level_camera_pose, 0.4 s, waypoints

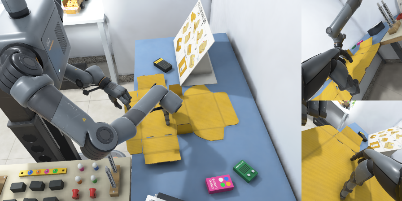R 4 918 784, 0 100 4, -2 -4 100, 69, tips 16 -14 120, 28 99 125, 6 44 75, -13 40 67. L -190 889 804, 40 88 -26, -73 48 49, 37, tips 17 -10 114, 27 -83 116, 6 -44 75, -13 -40 67. Base. Camera 932, -6 72 69, 100 8 0
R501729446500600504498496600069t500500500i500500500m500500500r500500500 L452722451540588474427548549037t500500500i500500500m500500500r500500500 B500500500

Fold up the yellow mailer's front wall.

R501734444500600500498500600054t500499500i498489502 L454727451540588474427548549037i500499500
